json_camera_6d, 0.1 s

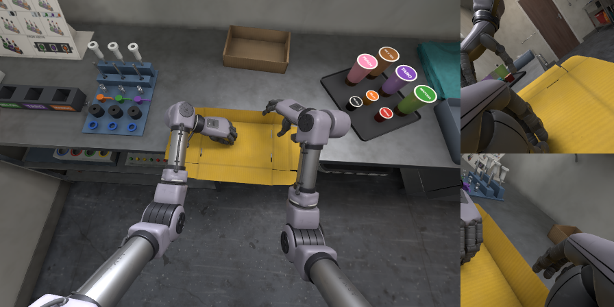R 154 -109 708, -24 27 93, -46 -88 14, 78, tips 15 1 124, 25 94 127, 5 95 125, -15 96 122, -37 91 108. L -9 -45 776, 35 36 87, -94 9 34, 1, tips 17 -43 121, 21 -59 125, 5 -59 126, -12 -59 122, -31 -60 109. Base. Head 3 69. Camera 1563, 0 -36 -93
{"right": {"position": [0.154, -0.109, 0.708], "rotation": [-0.854, 0.399, -0.335, -0.463, -0.876, 0.136], "gripper": 0.078, "thumb": [0.015, 0.001, 0.124], "index": [0.025, 0.094, 0.127], "middle": [0.005, 0.095, 0.125], "ring": [-0.015, 0.096, 0.122], "little": [-0.037, 0.091, 0.108]}, "left": {"position": [-0.009, -0.045, 0.776], "rotation": [-0.040, 0.930, -0.365, -0.936, 0.093, 0.339], "gripper": 0.001, "thumb": [0.017, -0.043, 0.121], "index": [0.021, -0.059, 0.125], "middle": [0.005, -0.059, 0.126], "ring": [-0.012, -0.059, 0.122], "little": [-0.031, -0.060, 0.109]}, "base": [0.000, 0.000, 0.000], "head": [0.057, 1.200]}

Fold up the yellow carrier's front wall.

{"right": {"position": [0.148, -0.070, 0.691], "rotation": [-0.794, 0.503, -0.341, -0.532, -0.847, -0.010], "gripper": 0.066, "thumb": [0.015, 0.008, 0.125], "index": [0.025, 0.090, 0.126], "middle": [0.005, 0.088, 0.126], "ring": [-0.014, 0.088, 0.122], "little": [-0.036, 0.086, 0.110]}, "left": {"position": [-0.011, -0.036, 0.791], "rotation": [-0.036, 0.930, -0.365, -0.939, 0.094, 0.331], "gripper": 0.042, "thumb": [0.004, -0.002, 0.125], "index": [0.021, -0.059, 0.125], "middle": [0.005, -0.058, 0.125], "ring": [-0.012, -0.059, 0.122], "little": [-0.031, -0.060, 0.109]}, "base": [0.000, 0.000, 0.000], "head": [0.057, 1.200]}
